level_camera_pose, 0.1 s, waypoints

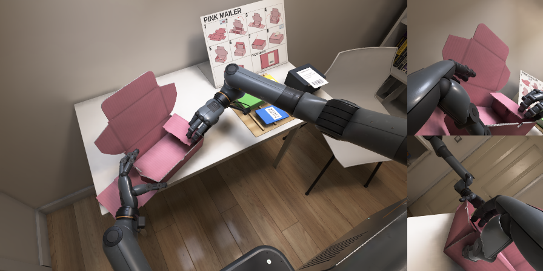R -26 654 474, -52 80 -30, -47 -56 -69, 52, tips 17 12 124, 27 81 125, 6 80 124, -13 41 65. L -177 637 336, 54 24 81, 71 38 -59, 96, tips 16 28 115, 29 -108 123, 6 -112 122, -19 -113 117. Base. Camera 1501, 0 81 59, 100 0 0
R494663369448580470453444431052t500500500i500500500m500500500r500500500 L456659334554524581571538441096t500500500i500500500m500500500r500500500 B500500500

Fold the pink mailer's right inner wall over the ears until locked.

R493664369448580470453444431050t500501500i500499500r500500499 L457662333555524580572536440095r500503502
